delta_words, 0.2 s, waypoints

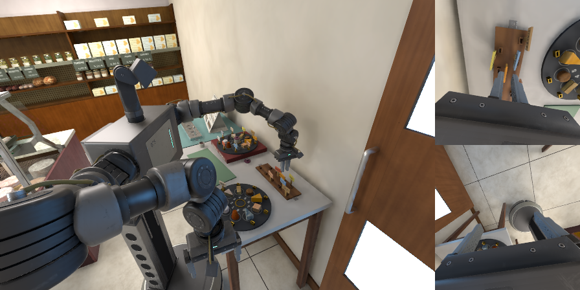R -55 525 293, 0 100 0, -95 0 -30, 110. L 302 683 866, -1 100 -1, -97 -1 -26, 17. Base. Camera 1667, -5 50 87, 100 9 0

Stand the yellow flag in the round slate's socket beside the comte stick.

R left 1 tipaway 0 L right 38 down 9 tipaway 1 cw 2 tipright 1 B500500500
